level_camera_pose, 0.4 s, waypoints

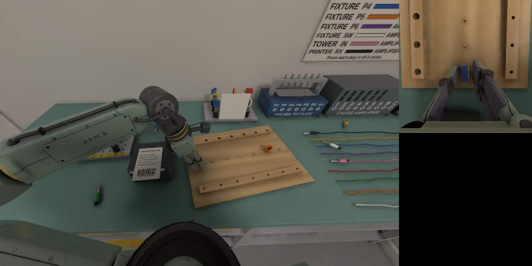R -8 410 288, 33 94 7, 21 0 -98, 28. Base. Camera 451, 0 70 71, 100 0 0
R498602322533594507521500402028 B500500500

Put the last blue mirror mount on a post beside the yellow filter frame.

R498602322533594507521500402000
